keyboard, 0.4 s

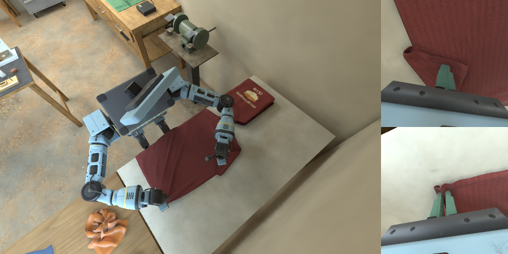R -248 1200 141, 0 100 0, -54 0 84, 8. L 101 1193 390, 0 100 0, -13 0 99, 0. Base. Camera 1215, -6 88 48, 100 7 0

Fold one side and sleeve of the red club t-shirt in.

R> x5 L> r3 k1 z15
